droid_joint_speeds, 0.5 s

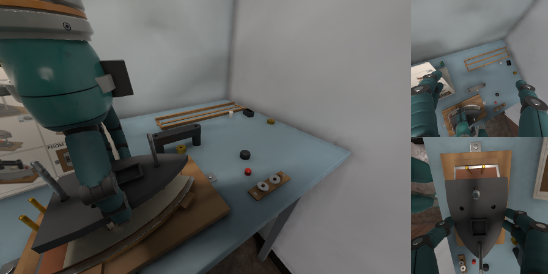R joints 128 18 -110 102 -67 51 -107, 337 84 87, 2 -1 -100, 92 39 2, 84, tips 0 -53 145, 12 50 147, -12 47 147. L joints 119 55 -69 93 -87 86 -22, 537 64 403, 48 -16 -86, -4 -99 16, 126, tips 0 75 145, 12 -74 147, -12 -74 147. Torso joints 473. Base. Head -8 32. Camera 197 -12 226, 84 -12 -53, -14 -99 0

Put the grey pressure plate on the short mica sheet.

[-0.02, -0.03, -0.03, -0.01, -0.02, -0.04, 0.01, 0.45, 0.000, 0.000, 0.000, 0.000, 0.000, 0.000, 0.000, 0.000, 0.000, 0.00, 0.00, 0.00, 0.00, 0.00, 0.00, 0.00, 0.00, 0.000, 0.000, 0.000, 0.000, 0.000, 0.000, 0.000, 0.000, 0.000, 0.000, 0.000, 0.000, 0.000, 0.00, 0.00]
